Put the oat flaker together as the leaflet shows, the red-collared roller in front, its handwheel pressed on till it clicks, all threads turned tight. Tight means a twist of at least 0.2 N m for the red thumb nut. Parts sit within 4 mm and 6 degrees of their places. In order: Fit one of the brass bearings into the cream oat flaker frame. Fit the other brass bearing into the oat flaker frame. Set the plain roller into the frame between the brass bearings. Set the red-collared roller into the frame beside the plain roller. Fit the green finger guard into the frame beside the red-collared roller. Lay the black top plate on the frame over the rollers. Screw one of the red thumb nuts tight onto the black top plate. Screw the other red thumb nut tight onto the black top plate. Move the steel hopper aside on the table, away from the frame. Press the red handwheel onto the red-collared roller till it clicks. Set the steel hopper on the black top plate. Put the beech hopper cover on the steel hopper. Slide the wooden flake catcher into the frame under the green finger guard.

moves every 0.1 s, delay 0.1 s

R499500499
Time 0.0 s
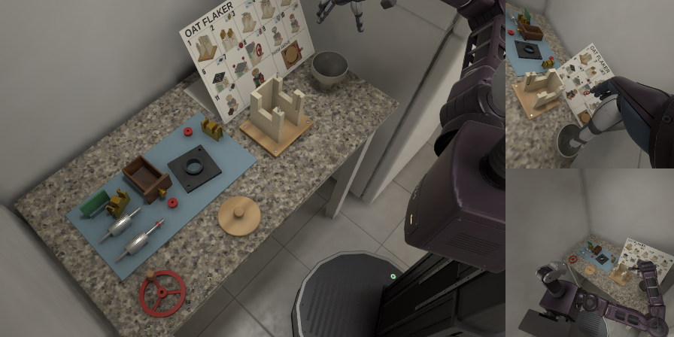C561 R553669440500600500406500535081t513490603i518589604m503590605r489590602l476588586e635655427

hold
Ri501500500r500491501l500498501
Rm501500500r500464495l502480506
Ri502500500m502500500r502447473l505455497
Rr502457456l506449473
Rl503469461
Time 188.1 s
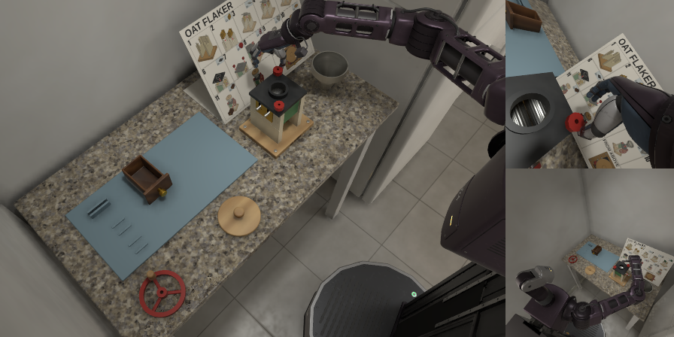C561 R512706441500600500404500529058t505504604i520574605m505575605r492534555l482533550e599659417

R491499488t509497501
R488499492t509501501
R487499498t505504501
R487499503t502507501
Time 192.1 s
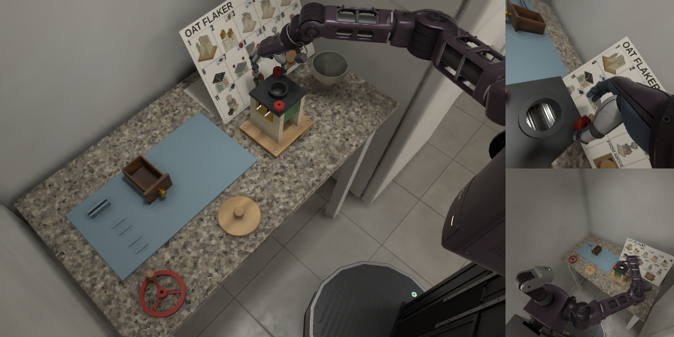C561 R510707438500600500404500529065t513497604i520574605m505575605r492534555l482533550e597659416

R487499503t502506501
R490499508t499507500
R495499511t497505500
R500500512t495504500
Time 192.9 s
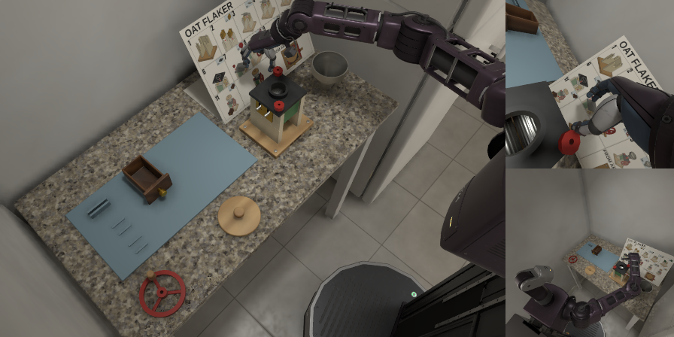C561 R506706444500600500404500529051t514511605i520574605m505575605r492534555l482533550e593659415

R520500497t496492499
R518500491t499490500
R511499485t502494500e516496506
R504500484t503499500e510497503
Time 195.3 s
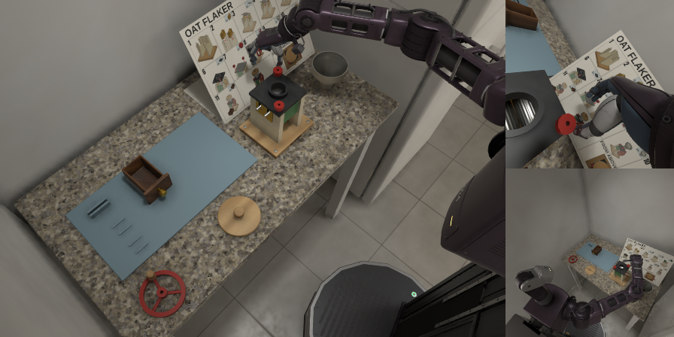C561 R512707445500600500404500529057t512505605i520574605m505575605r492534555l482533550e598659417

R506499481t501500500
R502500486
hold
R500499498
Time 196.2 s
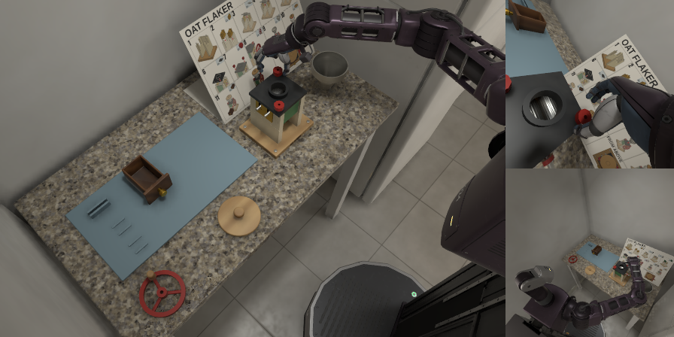C561 R515707438500600500404500529052t513506604i520571605m505571605r492534555l482533550e604659418

R505500498500470500500t500505500i500495500r500500501l500500501
R500500499500463500500t500504500i500495500m500495500l500500501
R499500498500461500500t500504500m500496500
R500499499500460500500t500502500i500499500m500499500
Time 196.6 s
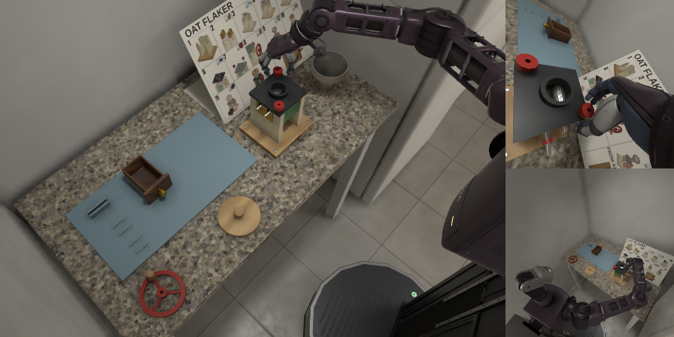C561 R517707438500600500401500489041t513512605i520565605m505566605r492534556l482533550e600660417

R501498498500462500500t500510499i500495500m500495499r500500498l500500498
R500498497500476500500t500502500i500499500m500499500r500500499l500500499
R500499498501490500500t500507499i500496499m500496499
Rt500497500i500502500m500501500r500500501l500500501
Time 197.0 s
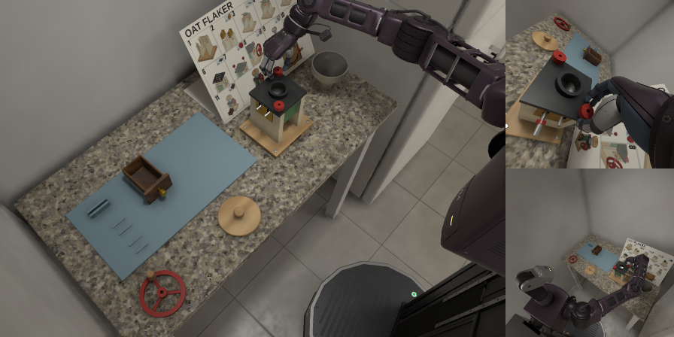C561 R517707438500600499414500449032t513517604i520562605m505563605r492534555l482533549e589659413

Rt500503500i500496500m500496500
Rt500503501
Rm500496500
Rt500504500i500496500m500496500
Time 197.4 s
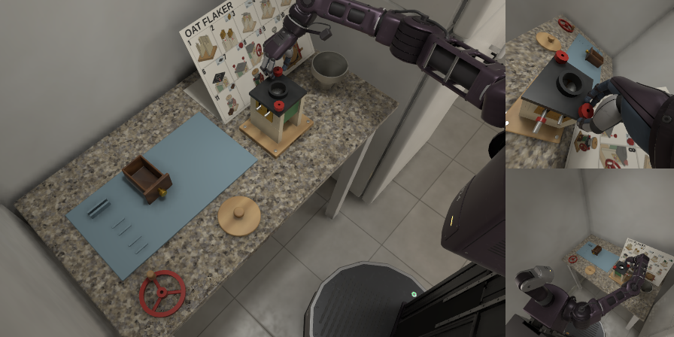C561 R517707438500600500415500448026t513520605i520559605m505559605r492534556l482533550e589659413

Rt499500499i500496500m500496500
Ri500496500m500496500
Ri500496500m501496500
Ri500495500m501498500
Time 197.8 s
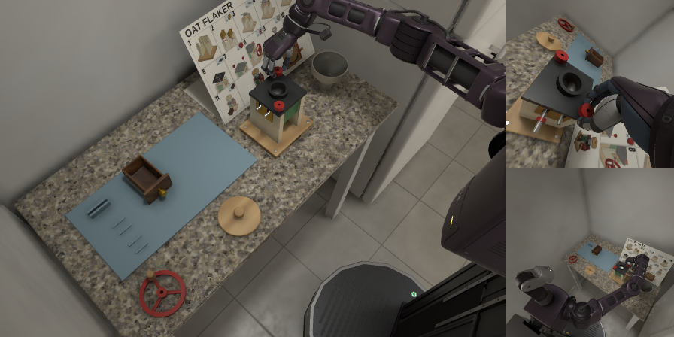C561 R517707438500600500415500448023t513520604i520555605m505555605r492534556l482533550e589659413

Rt500505500i500499500
Rt501514497i499496498m499496498r500500498l501500498
Rt502522494i498492497m499492496
Rt502522493i498490497m499491496r500500497
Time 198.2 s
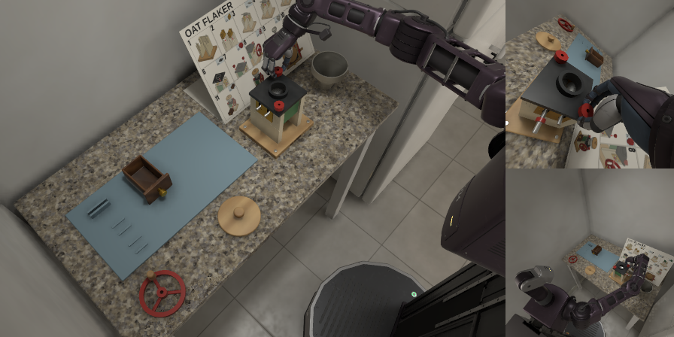C561 R517707438500600500415500448019t513522604i520554605m505554605r492534554l482533549e589659413

R500499498500504500500t502521493i498489497m500489496l500500498
R500499499500520500500r500500498e525502510
R500499499501538500500i499489496r500500498l500500498
R501499499500547501500t501522493r500500498l501501498
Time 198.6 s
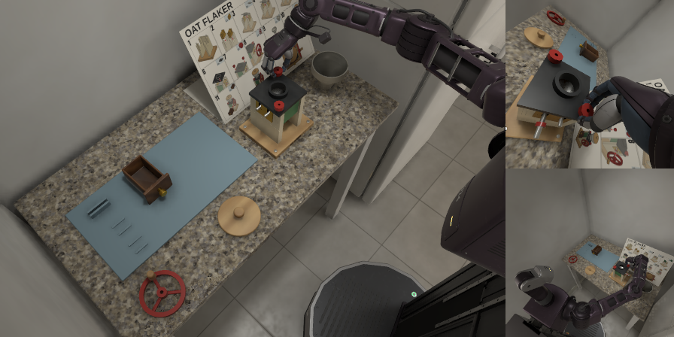C561 R517707438501600501404501472018t514522604i520553605m506553605r492534552l482533547e597659416

R501499499500549501500
R500500498500549501500r500500498l500500498e516501504
R500499498500551501500
R500499498500553501500t503521493i498490497r499500498l500500498
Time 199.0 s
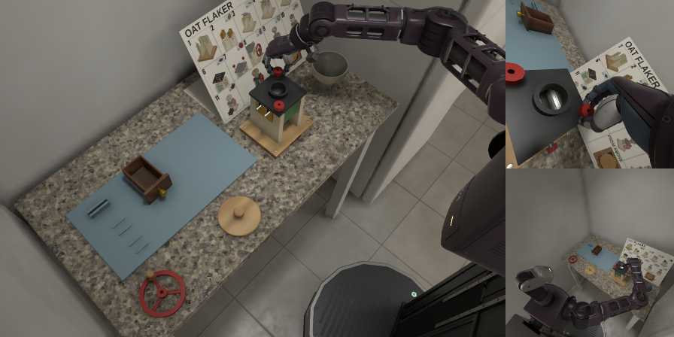C561 R517707438500600500408500540018t511523604i521552605m506554605r492534549l482533544e605659418

R500499499500555500500e481504494
R500499499501546500500
R500499499501526500500t504521493m499488495r500501499l500501500
hold
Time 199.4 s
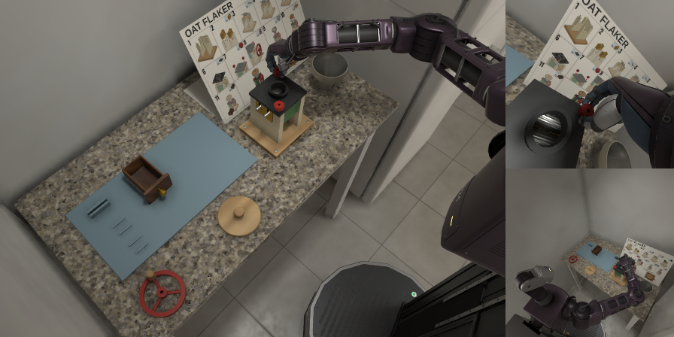C561 R517707438500600500447500585018t512522604i521552605m506554605r491534548l482534543e598661416

hold
Rt503517495i498492497m499490496r500501499
Rt501507499i499497499m500496499r500500499
Rt499499500i500501500m500501500r500499500
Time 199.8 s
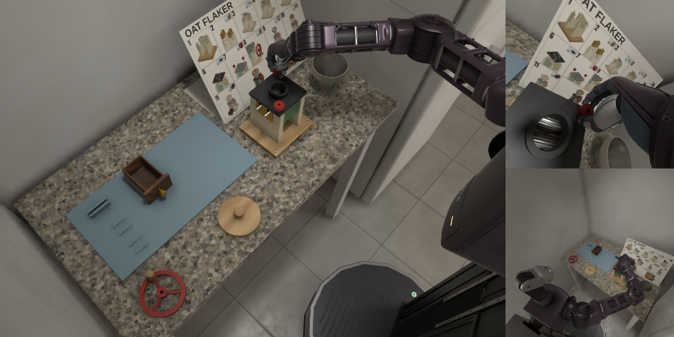C561 R517707438500600500448500585019t512522604i520553605m505554605r492535547l482534543e598661416

R500499498t500497500i500503500m500503500
Rt500496500i500505500m500505500
Rt500492500i500511500m500510500r500500503l500499502
Rt500495500i500508500m500507500r500499503l501498503
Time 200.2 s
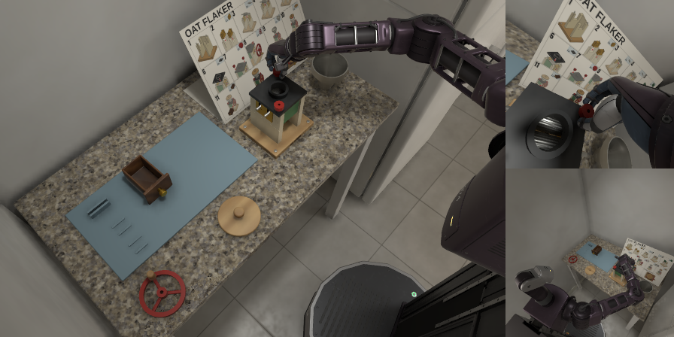C561 R517707438500600500448500585030t512517605i520559605m505560606r492534548l482534544e598661416

Rt501498500r500500506l500499504
Rr500500504
Rl500499502
R501499499500498500500r500500502l500500501
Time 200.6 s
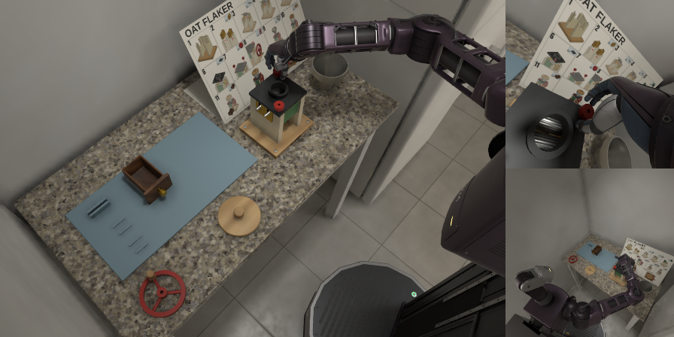C561 R517707438500600500448500585036t513515605i520564605m505564605r492534554l482533548e598661416

R501499499500481500500l500500501
R501500498500460500500l501500501
R501500498500449500500l501500501e521491508
R501499499500449500500l500500501
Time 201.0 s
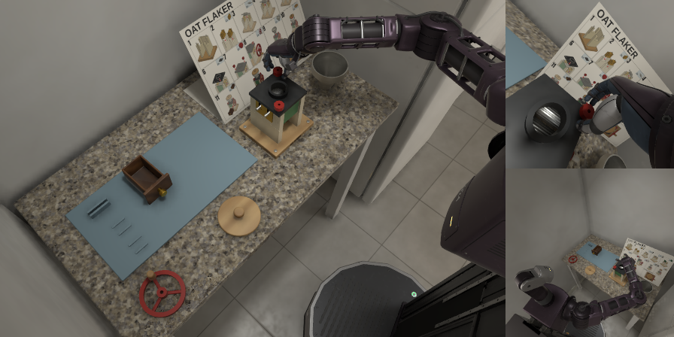C561 R517707438501600500416501554036t513515605i520564605m505564605r492534555l482532549e604659418

R500498499500450501500
R500498499500451501500
R500499499500451500500
R500500499500451499500
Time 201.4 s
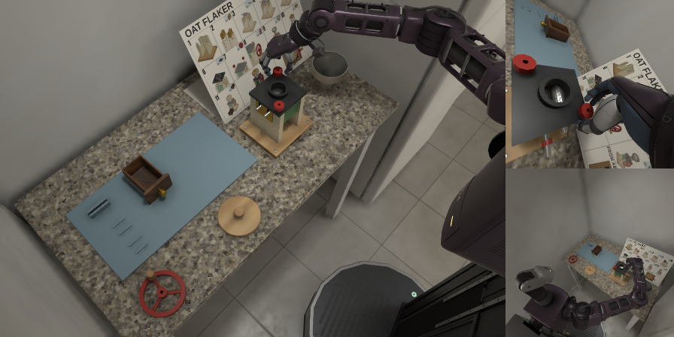C561 R517707438501600500401501487036t513515605i520564605m505564605r492534555l482533550e601659418

R500499497500455500500
R500499496500473501500
R501499498500490501500
hold
